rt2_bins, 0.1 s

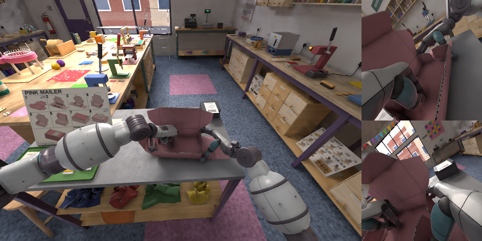R 647 -89 42, 8 90 -42, 100 -10 -1, 119, tips -18 -25 136, 37 154 141, 5 150 151. L 653 54 23, 14 -5 -99, -60 79 -12, 0, tips 18 -53 151, 25 -64 155, 9 -55 79. Base. Head 0 42. Camera 191 0 605, 75 0 -67, 0 -100 0

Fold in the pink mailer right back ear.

0 128 127 127 128 128 133 0 129 127 128 129 129 127 128 129 128 128 128 128 128 128 128 254 128 128 128 128 128 128 128 128 128 128 128 128 128 128
